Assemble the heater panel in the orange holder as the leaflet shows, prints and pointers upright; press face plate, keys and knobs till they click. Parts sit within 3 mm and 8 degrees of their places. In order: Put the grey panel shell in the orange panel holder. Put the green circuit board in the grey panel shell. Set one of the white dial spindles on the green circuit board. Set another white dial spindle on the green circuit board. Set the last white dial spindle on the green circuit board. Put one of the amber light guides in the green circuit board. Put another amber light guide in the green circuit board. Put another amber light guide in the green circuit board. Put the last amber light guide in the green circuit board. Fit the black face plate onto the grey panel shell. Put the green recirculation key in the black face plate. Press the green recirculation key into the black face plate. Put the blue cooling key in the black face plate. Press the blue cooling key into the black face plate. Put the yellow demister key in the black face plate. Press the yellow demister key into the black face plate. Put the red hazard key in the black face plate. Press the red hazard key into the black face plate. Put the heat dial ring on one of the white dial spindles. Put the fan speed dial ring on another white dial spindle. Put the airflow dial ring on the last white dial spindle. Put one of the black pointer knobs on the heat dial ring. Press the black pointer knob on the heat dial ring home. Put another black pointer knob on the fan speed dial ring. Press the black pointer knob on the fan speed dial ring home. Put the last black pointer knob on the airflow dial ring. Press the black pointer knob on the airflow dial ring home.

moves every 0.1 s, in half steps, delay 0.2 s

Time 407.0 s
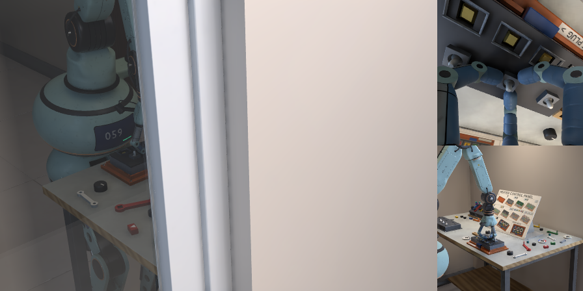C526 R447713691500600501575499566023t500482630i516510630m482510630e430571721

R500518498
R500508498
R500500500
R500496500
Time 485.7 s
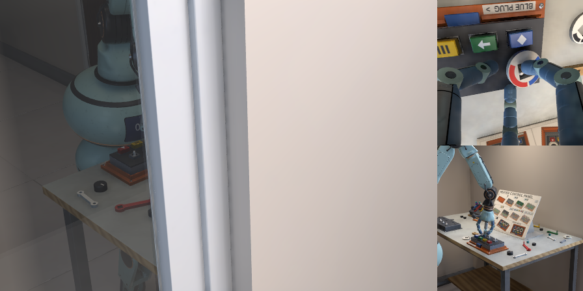C526 R456706698510598518599488511037t500473646i523513646m477513647e441570732

hold
R500498500t500495500i504503500m496502500
R500490500t500488500i510506500m490506500
R500482500
R504482502496500502500
R508488506492500504500
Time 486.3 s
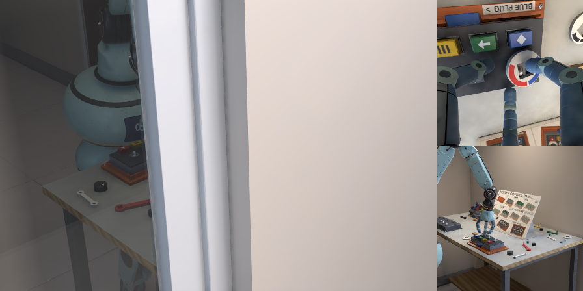C526 R456705698510598518599488511050t500466646i528517646m472517647e441570733

R510494508490500508500
R512496510488500508500
R512496510486500508500
R512496508488500508500
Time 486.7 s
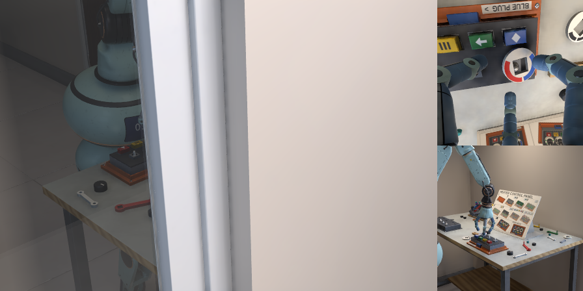C526 R457702699507599513599492511064t500459646i534520646m466520647e441567738

R510498508490500506500
R508500506490500506500
R506500504
hold
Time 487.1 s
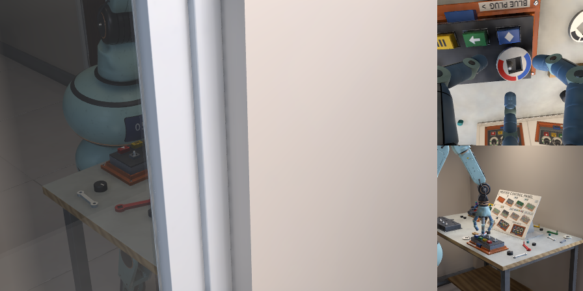C526 R459701701502600504599498512064t500459646i534520646m465520647e442565743

hold
R506510498
R510522498
R508526500
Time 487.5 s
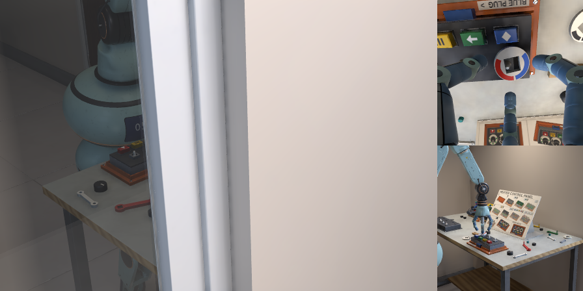C526 R460701701500600501599500512064t500459646i535520646m465520647e442565744

R504522500
R502520500
R500516500
R498510498
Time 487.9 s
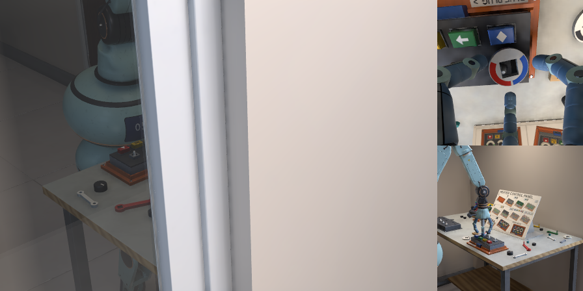C526 R462706701500600501599500512064t500459646i534520646m465520647e445567739

R496504494
R494500492
R494500490
R494500490
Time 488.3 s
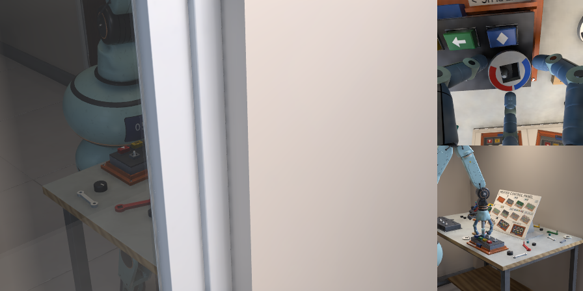C526 R461709701500600501599500512064t500459646i534520646m465520647e446568737

R494500494
R498500500
R504500504
hold
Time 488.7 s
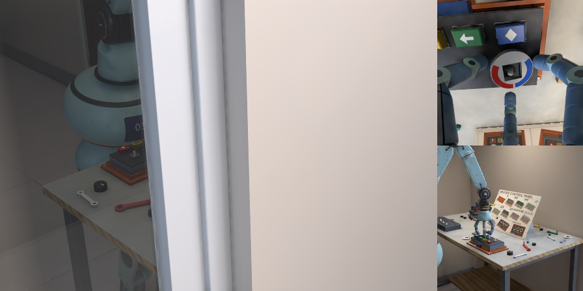C526 R460709699500600501599500512065t500460646i535520646m465520647e445569736

hold
hold
R498484500
R500468502500504500500
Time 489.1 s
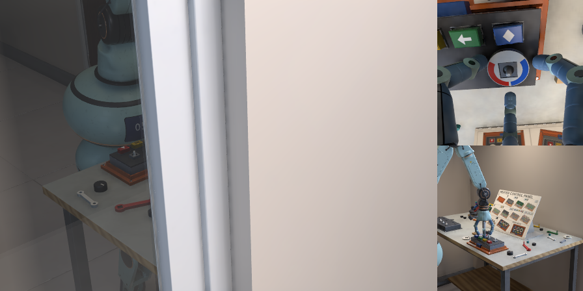C526 R461709699500600501599500512064t500460646i535520646m465520647e445569737

R507458516500514500500
R519456531500528500500
R530470549500544500500
R538488563500556500500
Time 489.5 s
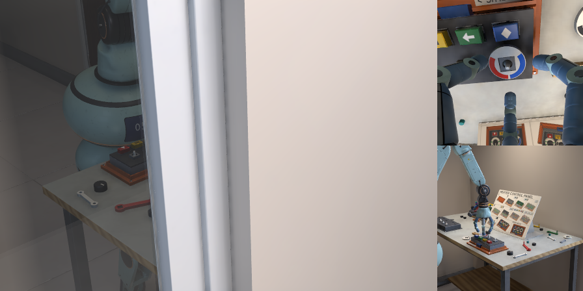C526 R461703701500600501600500507064t500460646i535520646m465520647e443565742

R542500570500560500500
R542506570502562498500
R542516568502562498500
R538524563502558500500
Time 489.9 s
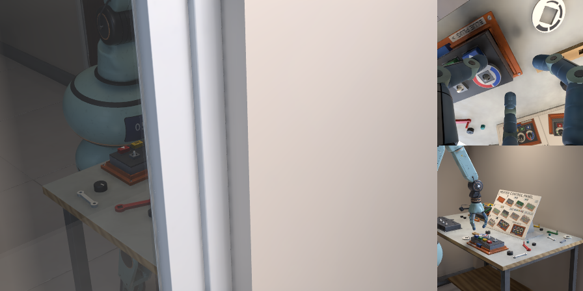C526 R468699713500600500595500469064t500460646i535520646m465520647e442562751

R534528553500548498500
R527530541500536498500
R515528527502524498500
R508522512502512498500
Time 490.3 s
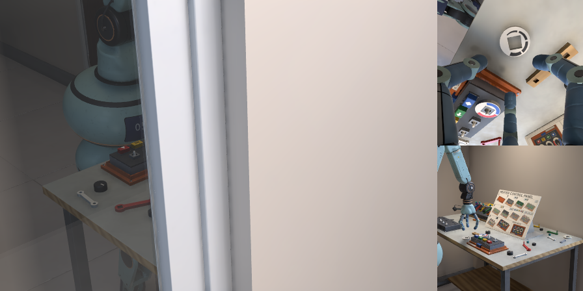C526 R476703727500600500574500433064t500460646i535520646m465520647e447562753

R502512504
hold
R500500500500500500500
hold
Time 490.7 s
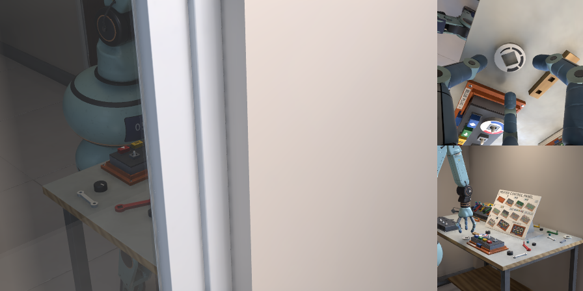C526 R479708731500600500566500425064t500460646i535520646m465520647e451565751

hold
R502514500
R502530500
R500544500500498500500
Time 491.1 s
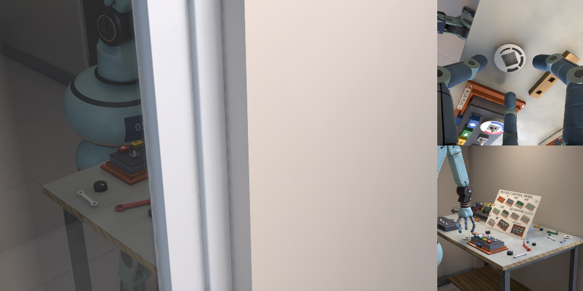C526 R479708731500600500566500425064t500460646i535520646m465520647e451565751

R500548500
R500540500
R500526500
R500512500
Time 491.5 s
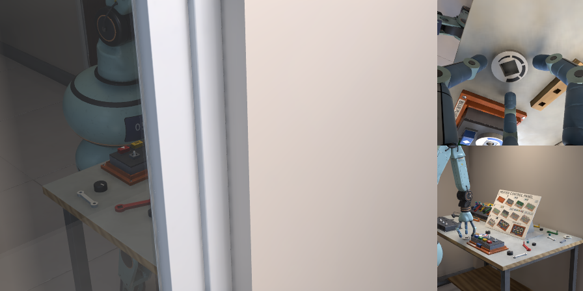C526 R479716731500600500566500425065t500460646i535520646m465520647e458570745

hold
Rm499500500
Rt500505500i496498500m504498500
hold
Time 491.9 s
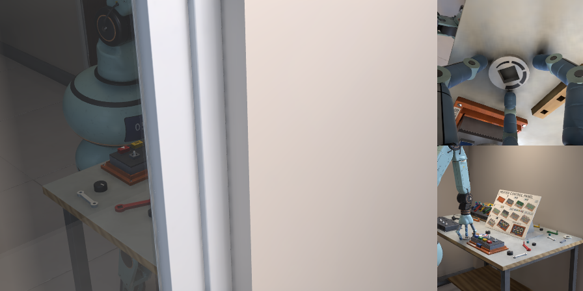C526 R479719730500600500566500425064t500459646i535520646m466520646e461572743

Ri496498500
Rt500505500i496498500m504498500
Ri496498500m504498500
Rt500504500i496498500
Rt500504500i496498500m504498500
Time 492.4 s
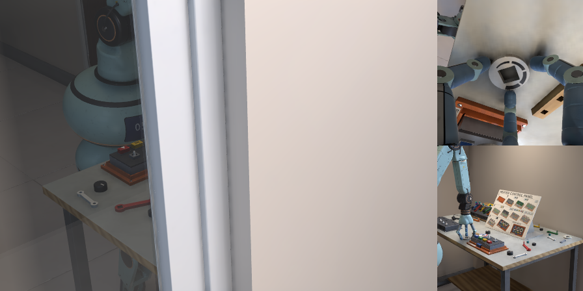C526 R479719731500600500566500425056t500464646i531518646m468518646e461572743

Rt500505500i496498500m503498500
R500504500t500502500i498498500m502499500
Rt500505498i494496498m506496498
Ri493496498m507496498
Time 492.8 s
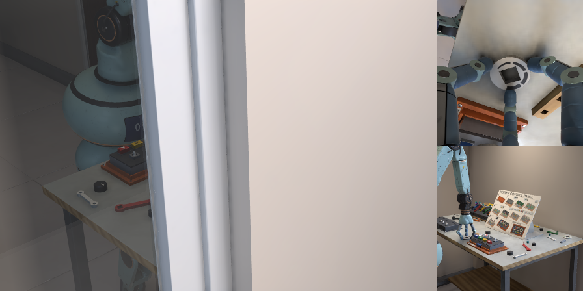C526 R479719731500600500566500425051t500467647i528517647m471517646e461572743

Rt500506499i493495498m508495498
Rt500506499i493496498
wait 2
R500488500
R498468498
R492440492500506500500
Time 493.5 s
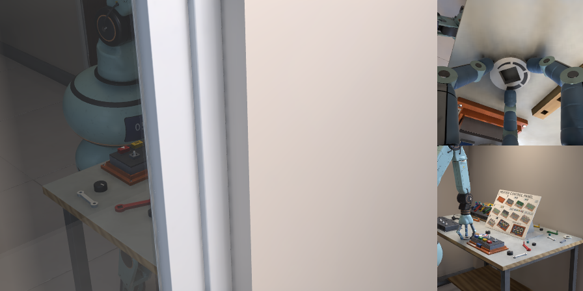C526 R479719731500600500566500425049t500468646i528516646m472517646e461572743

R483422479500514500500
R464428457500528500500
R448446436500540502500
R441464426500546502500
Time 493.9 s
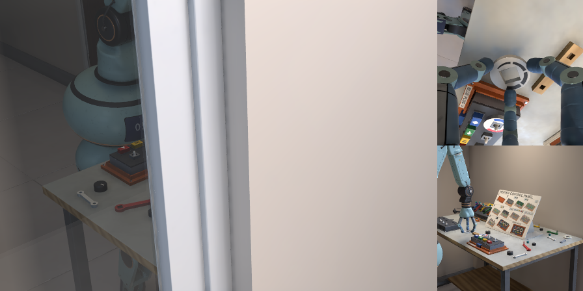C526 R476706727501600500560500420049t500468647i528516646m472517646e450565750

R439478422500548502500
R437488422500550502500
R437492422500550502500
R437494422500550502500
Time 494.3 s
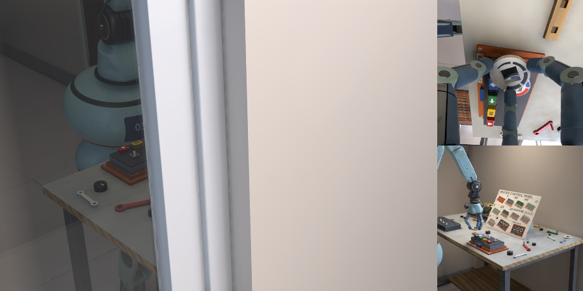C526 R464698711501600501529500404049t500468647i528516646m472517646e441561751

R441498426498546502500
R452516440498538502500
R465534459498526502500
R483538479500514502500
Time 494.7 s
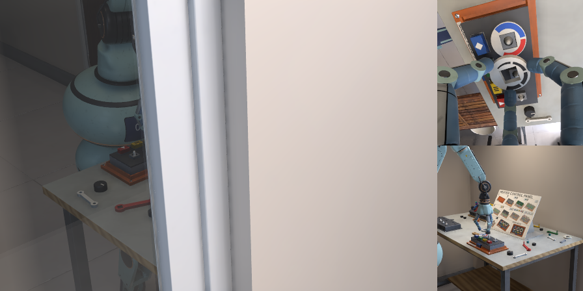C526 R451698695501600501494501400049t500468647i528516646m472517646e439563745

R494528492
R500514498
R500506502498500500500
hold
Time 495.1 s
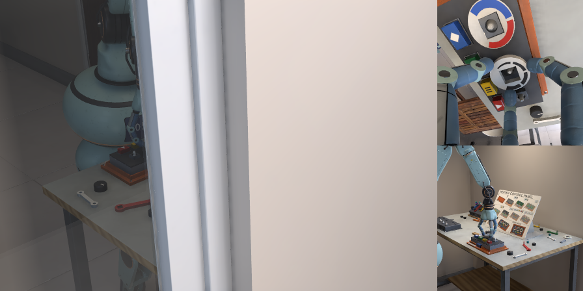C526 R448705690500600501485501401049t500468647i528516646m472517646e439568736

hold
R500508498
R500514498
R502516500
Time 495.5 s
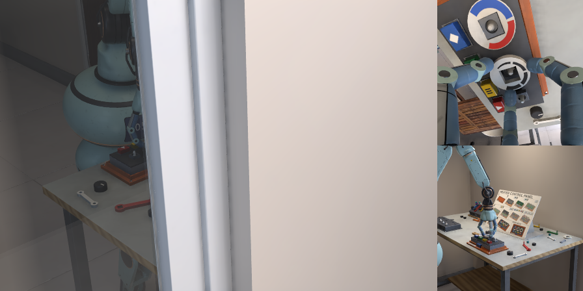C526 R448705691500600500485500401049t500468647i528516646m472517646e439568736

R502512500
R500510500
hold
R500500500
